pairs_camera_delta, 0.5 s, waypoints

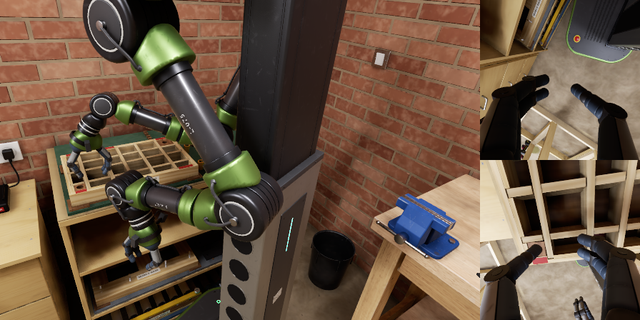R -481 37 1003, -9 83 55, 87 -21 45, 54, tips 0 -37 146, 12 34 147, -12 34 146. L -270 278 851, -24 79 57, 83 47 -29, 32, tips 0 25 145, 12 -24 146, -12 -24 146. Base. Camera 1513, 7 -87 -49

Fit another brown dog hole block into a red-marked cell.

R: position x=+151 y=-75 z=+144 rotation rx=-2.8 ry=+19.6 rz=+10.6 grip=+29 thumb thumb_x=+0 thumb_y=-14 thumb_z=+0 index index_x=+0 index_y=+15 index_z=+0 middle middle_x=+0 middle_y=+15 middle_z=+0 | L: position x=+1 y=+0 z=+0 rotation rx=-0.1 ry=+0.0 rz=+0.1 thumb thumb_x=+0 thumb_y=+0 thumb_z=+0 index index_x=+0 index_y=+0 index_z=+0 middle middle_x=+0 middle_y=+0 middle_z=+0 | base forward=+0 left=+0 turn_left=+0.0
